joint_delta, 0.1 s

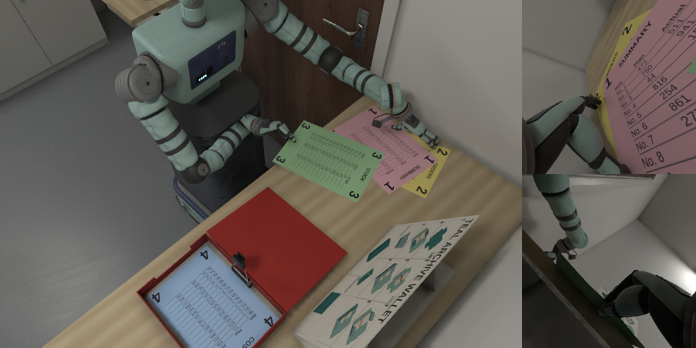R joints 46 10 -95 99 -29 -126 135, 383 72 4, 92 8 -38, 37 8 93, 0, tips 13 33 106, 14 46 106, 5 36 60. L joints 50 34 -13 75 37 -91 44, 665 351 -3, -3 31 -95, -99 -12 -1, 81, tips 13 31 89, 18 -110 90, 3 -111 91. Torso joints 181. Base. Camera 953 -542 1048, -44 36 -83, 70 71 -7

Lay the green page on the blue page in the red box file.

R500500500500501501500500t501510497i501491497m500500498 L500500499497500502498500t500499501i501504502m500500500 B500500500
